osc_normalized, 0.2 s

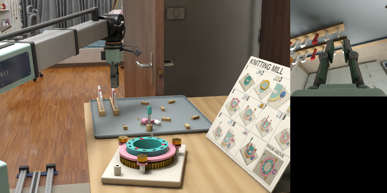R 857 286 131, 0 -1 -100, -81 -59 1, 20. Base. Camera -260 -863 479, 72 64 -24, 66 -75 -1

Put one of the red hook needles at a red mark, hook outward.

[0.130, 0.141, -0.014, 0.005, -0.008, 0.239, 0.58, 0.000, 0.000, 0.000]
